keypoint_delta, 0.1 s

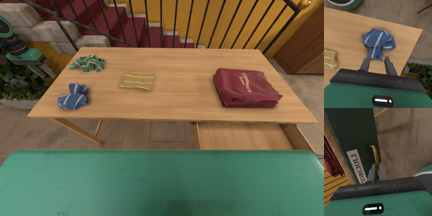R 505 659 47, 1 59 81, 0 81 -59, 10. L -563 359 421, 0 100 0, -100 0 1, 41. Base. Head 0 57. Camera 1383, 0 84 54, 100 0 0

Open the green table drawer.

R499497497501503497502496503 L499501500501499500501499500 E500500
